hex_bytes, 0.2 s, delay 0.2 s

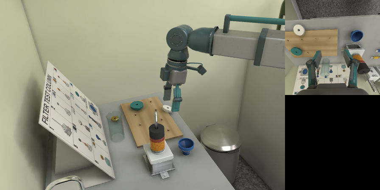R 63 461 708, -15 99 -6, 28 -2 -96, 66. Camera 600, -4 51 86, 100 8 0

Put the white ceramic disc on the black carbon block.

8B76268F27ED793800505
